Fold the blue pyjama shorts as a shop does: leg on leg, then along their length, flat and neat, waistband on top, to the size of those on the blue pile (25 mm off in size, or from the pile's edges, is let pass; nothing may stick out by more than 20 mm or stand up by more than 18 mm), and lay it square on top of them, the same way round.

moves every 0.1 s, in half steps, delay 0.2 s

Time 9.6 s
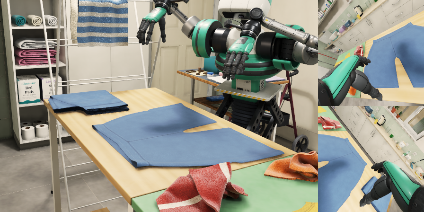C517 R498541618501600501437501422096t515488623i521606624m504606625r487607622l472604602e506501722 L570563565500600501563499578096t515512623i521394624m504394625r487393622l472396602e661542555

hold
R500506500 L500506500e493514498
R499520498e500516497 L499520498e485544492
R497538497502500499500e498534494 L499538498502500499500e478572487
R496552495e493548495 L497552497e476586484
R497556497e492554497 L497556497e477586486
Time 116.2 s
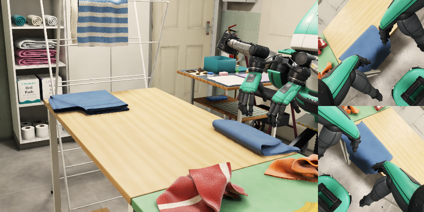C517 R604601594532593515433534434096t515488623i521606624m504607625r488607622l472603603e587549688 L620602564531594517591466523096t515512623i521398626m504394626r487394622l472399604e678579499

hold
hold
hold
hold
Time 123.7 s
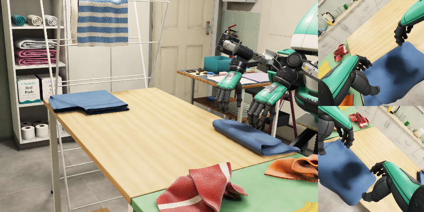C517 R572598575512599498427508432068t515506624i521588625m505590625r487589622l472589609e584550678 L590599538504599511590492542067t515494624i521412625m504411626r487413622l473411609e677579499

R463510479495500507500t500504500i500496500m500495500r500495500 L465510472497492508500t500496500i500504500m500505500l500502500
R469510479495500507500t500504500i500498500m500499500r500496500 L470510475497494508500t500493500i500503500m500502500l500502500
R481506487t500513499i500493500m500497500 L481508485t501481498i500510499m500505499
Rt499500500i500499500 Lt500497500i500502500m500502500
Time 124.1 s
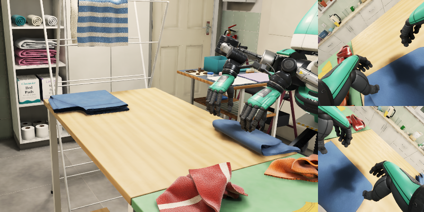C517 R564600570508600495427502432057t515511624i521583625m504584625r487584622l472584609e582552675 L582601532498600508588498547057t515489624i521417625m504417626r487417622l473415609e676580500

Lt500505500i500499500m500501500
hold
hold
hold
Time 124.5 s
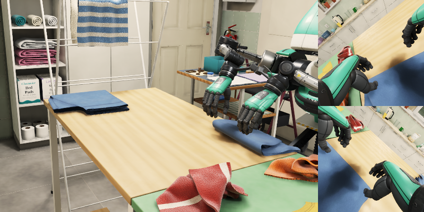C517 R562601569506600493427500432053t515513624i521581625m504582625r488583622l472584609e582552675 L580602530496600508588500548050t515484624i521420625m504419625r487417622l473416609e676581500

R503504503500504500500 L504504502500502500500
R505508503499506498500 L505510503501504502500
R505512503499508498500 L505516503501504502500
R505514503497508497500 L505518503501506502500
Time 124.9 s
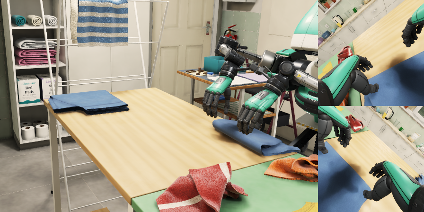C517 R562602569506600493425500434055t514512624i521581625m504582625r488583622l472584609e582552675 L580603531496600508588500547053t515487624i521419625m504419625r487417622l473416609e677581500

R505516503496508498500e501498502 L505520503501506502500
R505518503497508500500 L505520503501506502500
R505518503499508498500t501500500 L504520502
R505524503499506498500 L503520500500502500500
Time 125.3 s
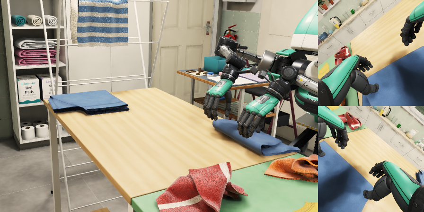C517 R563605570507599491422500438055t514512624i521581625m504582625r488583622l472584609e582552675 L581607531495599509590500543053t515487624i521419625m504419625r487417622l473416609e679583499

R504524502 L501522502
R504522502 L501520502
R503520500 L501516502
R503520500 L501514502
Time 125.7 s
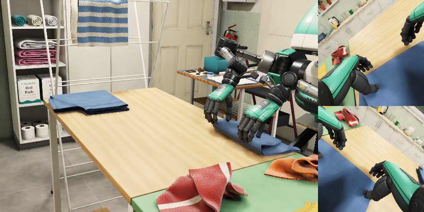C517 R564610570507599490419500441055t515512624i521581625m504582625r488583622l472584609e582554676 L582612532495599509591500542053t515487624i521419625m504419625r487417622l473416609e680585499

R501512502 L501510502
R501504502
hold
hold
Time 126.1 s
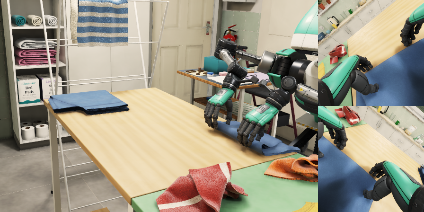C517 R564613570507599490419500441054t515512624i521581625m504582625r488583622l472584609e581555675 L582614532495599509591500542053t515487624i521419625m504419625r487417622l473416609e681586499

hold
Rt499500500
Ri500499500l500498500 Lt500499500i500501500m500501500
R500500500502500499500t500503500r500494500l500494500 Lt500497500i500502500r500506500l500506500
Rt501510500i500495500m500497500 L499500498502502499500t500491500i500504500m500502500r500507500
R497500500502500499500t500502500i500499500m500499500r500496500l501497500 L497500497t500498500i500501500m500501500r500504500l500504500
Rt501512498i500493499m500496499r500497500l501497500 L497500497502500499500t500489499i500506500m500504500r500504500l500503500
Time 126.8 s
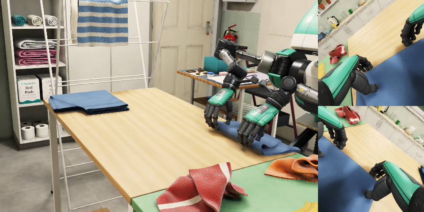C517 R565613570508599490419501441050t515515624i521580625m504581625r488578622l472579609e581555675 L582614532496599510591500541049t515485624i521421625m504420625r487422622l473421609e681586499

Rt501525494i500485498m500492499r500496500l500496500 Lt499500500i500502500m500503500r500501500l499500500
R499500498502500499500t503534490i500481496m500489498 L497500500t500494499i500504499r500504500l500503500
R497500497t502528490i500483496m500489498r500495500l500495500 L497500500502500499500t501482496i500510498m500506499r500504500l500504500
R496500498t501513496i500491498m500492499r500493500l500493500 Lt502472492i500515497m500508498r500504500
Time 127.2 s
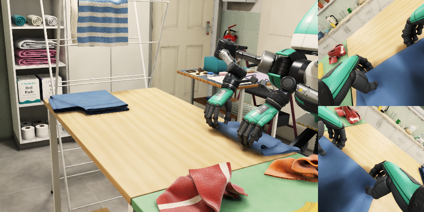C517 R564613570508599491420502441018t517537620i521566624m504573624r488574622l472575609e581555675 L581614531496599510591499541041t515480624i521425625m504423625r488425622l472423609e680586499

Rt500504499i500494499m500496500l500495500 L499498498t503469489i500517496m500510497r500503500l500504500
R497498500t499494503i500499501m500499501r500498500l500499500 L499498498t502483494i500511497m500508498r500505500l500505500
R497498500502500499500t498484505i500504502m500502502r500502500l500503500 L497500497t500495499i500506499m500505500r500506500l500506500e500492497
R499500498t498484505m500501502r500501500l500501500 L496500498500500497500t500502502i500504500m500502501r500506500l500505500
